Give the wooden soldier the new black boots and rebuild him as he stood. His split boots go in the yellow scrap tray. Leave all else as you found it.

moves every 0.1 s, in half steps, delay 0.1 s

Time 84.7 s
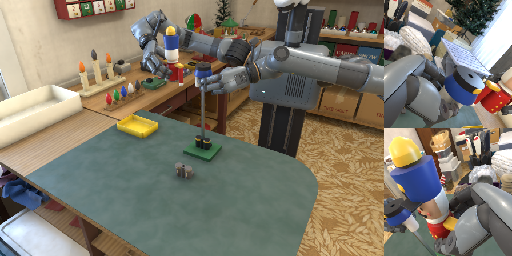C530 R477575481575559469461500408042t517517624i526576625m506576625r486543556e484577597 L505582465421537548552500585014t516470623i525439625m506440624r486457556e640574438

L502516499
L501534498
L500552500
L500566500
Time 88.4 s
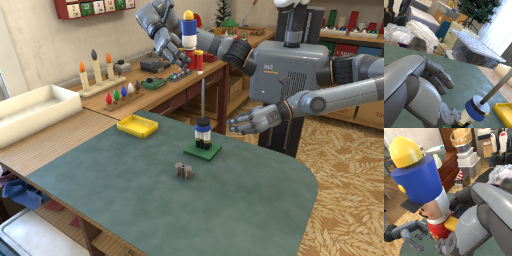C530 R493563471579560485480501402042t516518623i526577625m506576625r486543556e480564585 L531607451427546551557500582036t517480623i526427625m506427624r487459566e667570444

R527498482500492500500 L528464487497504497500
R526500486500492500500 L528462489497504495500
R524508486500492500500 L535450486497506495500
R524516486500492500500 L542440482495508495500
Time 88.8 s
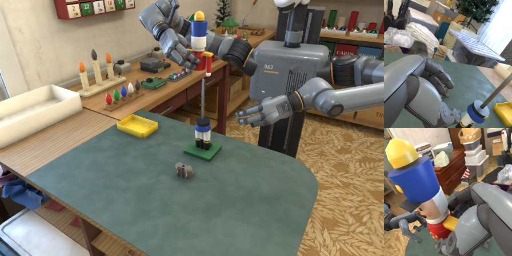C530 R499563468579560489486501401042t516518623i526577625m506576625r486543556e480562582 L537600448430549552559500581036t517480623i526427625m506427624r487459566e673574446

R517520490500494500500 L538446483495508495500
R507522498 L526464488
R498516501 L512482495499502498500
hold
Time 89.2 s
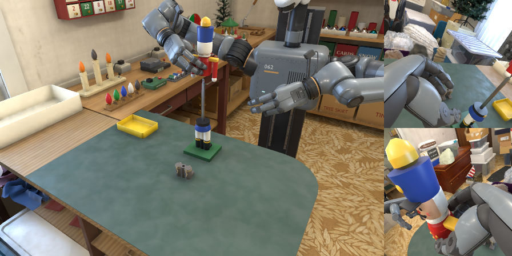C530 R503567466580560493490501401042t516518623i526577625m506576625r486543556e480560580 L544589444434552554563500578036t517480623i526427625m506427624r487459566e679575449

Rt503514498i500494499m499493498
hold
hold
hold
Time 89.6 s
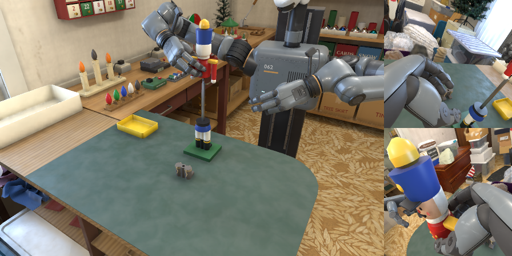C530 R502568466580560492490501401042t517518623i526577625m506576624r486543556e480561581 L545589444435553554563500577036t517480623i526427625m506427624r487459566e679575449

hold
R500500500500504500500
R501502498500508500500
R500506500500508500500
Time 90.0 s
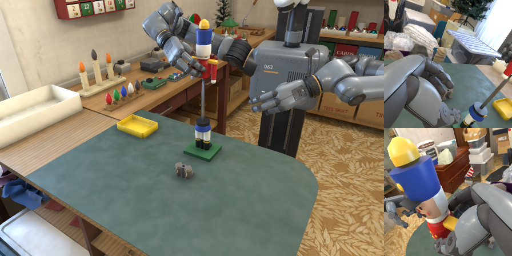C530 R502568466580560491488501401042t517518623i526577625m506576624r486543556e480561581 L545589444434553554563500577036t517480623i526427625m506427624r487459566e679575449

R500508500
R502508501
R500510500
R500510500
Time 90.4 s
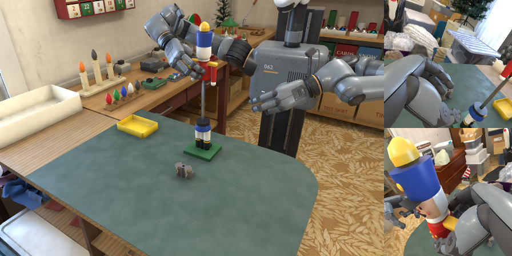C530 R502570466579560489485501401042t517518623i526577625m506576624r486543556e480562582 L545589444434553554563500577036t517480623i526427625m506427624r487459566e679575449

R499508502
R499508502
R500510500
R500510500
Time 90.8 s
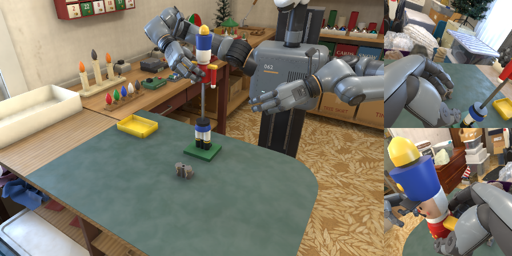C530 R502572466579560489485501401042t517518623i526577625m506576624r486543556e480563583 L545589444434553554563500577036t517480623i526427625m506427624r487459566e679575449

R500510500
R501508502
R501508502
R500508500
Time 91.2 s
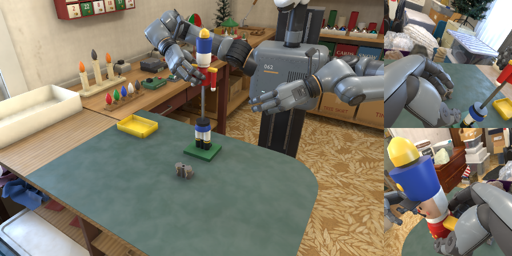C530 R502575466579560489485501401042t517518623i526577625m506576624r486543556e480563583 L545589444434553554563500577036t517480623i526427625m506427624r487459566e679575449

R500510500
R500510500
R500508500t500514498i500494499m499493499
R502506501
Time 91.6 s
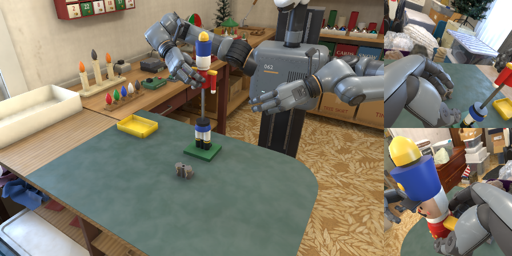C530 R502577466579560489485501401042t517518623i526577625m506576624r486543556e480564583 L545589444434553554563500577036t517480623i526427625m506427624r487459566e679575449

hold
R499500502
hold
hold
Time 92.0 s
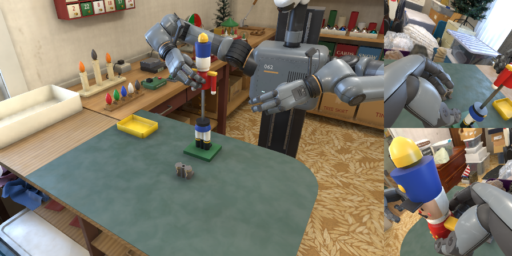C530 R502578466579560489485501401042t516518623i526577625m506576625r486543556e480564584 L545589444434553554563500577036t517480623i526427625m506427624r487459566e679575449

hold
hold
R500514500
R500532500
R500542500
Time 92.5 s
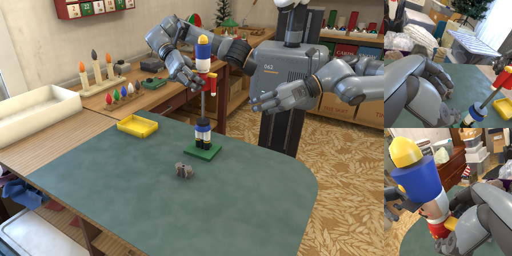C530 R502580466579560489485501401042t516518623i526577625m506576625r486543556e480564584 L545589444434553554563500577036t517480623i526427625m506427624r487459566e679575449

R500544500
R501546502
R501546502t503514497i500494499m499493498
R499546502
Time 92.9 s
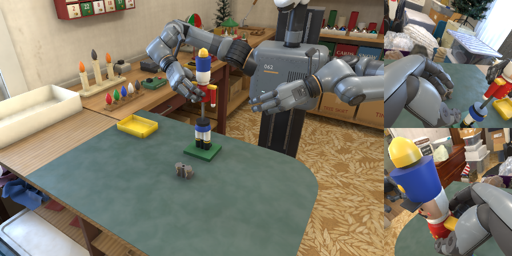C530 R502590466580560489485501401042t516518623i526577625m506576625r486543556e480565584 L545589444434553554563500577036t517480623i526427625m506427624r487459566e679575449

R500548500
R502546501
R501544502
R499538502
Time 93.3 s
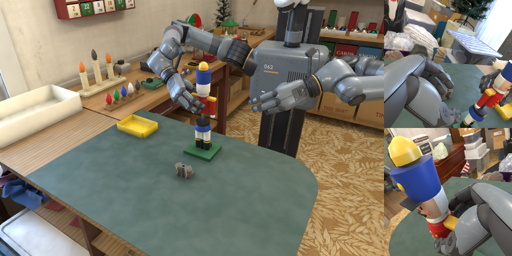C530 R502600466580560489485501401042t517518623i526577624m506576625r486543556e479566584 L545589444434553554563500577036t517480623i526427625m506427624r487459566e679575449

R501530502
R502520501
R502516501
R502516501
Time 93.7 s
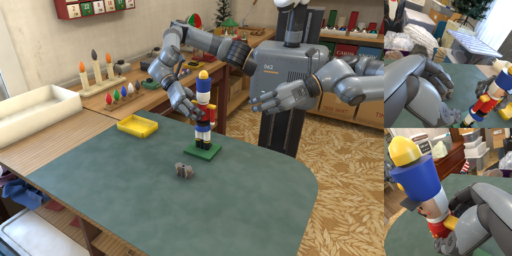C530 R502607466580559489485501401042t517518623i526577624m506577625r486543556e479566583 L545589444434553554563500577036t517480623i526427625m506427624r487459566e679575449

R502514501t501510499i500495500m499494499
R499508502t500503500i500498500m500498500
R499504502t500499500i500501500m500501500
Rt500499500i500501500m500501500
